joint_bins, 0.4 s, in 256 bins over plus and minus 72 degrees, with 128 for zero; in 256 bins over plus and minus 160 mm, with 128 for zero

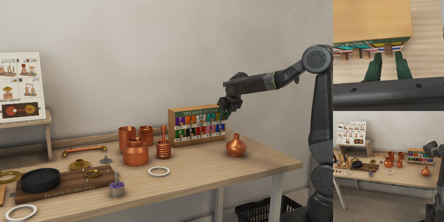R joints -24 18 86 -16 49 32, 589 114 135, 50 -1 -87, -2 -100 0, 24. Torso joints 222. Base. Camera -594 974 506, 88 -41 -23, -42 -91 0

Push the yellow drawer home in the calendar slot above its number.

123 115 132 127 138 131 189 128 128 128 128
